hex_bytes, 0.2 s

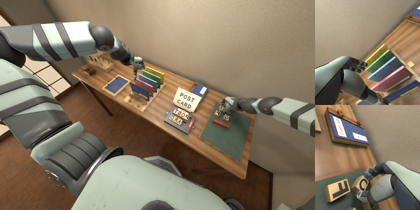R 406 559 339, 0 100 0, 12 0 99, 30, tips 12 18 104, 20 61 105, 6 61 105, -8 34 54. L -100 387 459, 0 100 0, -37 0 -93, 81, tips 13 10 103, 18 -89 104, 3 -89 105, -11 -90 102. Base. Camera 592, 0 84 54, 100 0 0

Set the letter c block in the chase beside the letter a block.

80A7FE755800800800D008008008007FA7EC7FC800800800800800800800800800800800800000800800800800800800800800800800800800800800800
